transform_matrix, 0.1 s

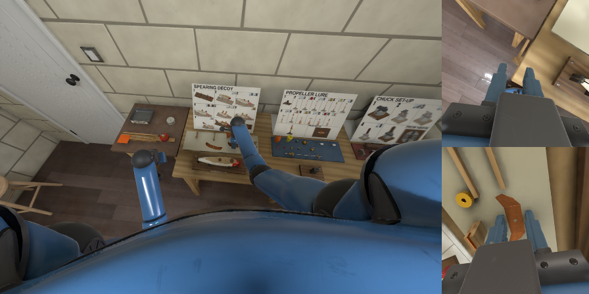R 564 -168 21, 0 0 -100, -94 33 0, 31. L 456 254 157, 42 4 -91, 10 -99 0, 28. Camera 95 -10 864, 48 -7 -87, -15 -99 0
right matrix: -0.335 -0.942 0.000 0.564 -0.942 0.335 0.001 -0.168 -0.001 0.001 -1.000 0.021; gripper: 0.031
left matrix: 0.902 0.105 0.418 0.456 0.096 -0.995 0.042 0.254 0.420 0.003 -0.908 0.157; gripper: 0.028

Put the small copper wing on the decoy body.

right matrix: -0.334 -0.943 0.000 0.564 -0.943 0.334 0.002 -0.168 -0.001 0.001 -1.000 0.021; gripper: 0.000
left matrix: 0.903 0.105 0.418 0.456 0.096 -0.995 0.042 0.254 0.420 0.003 -0.908 0.157
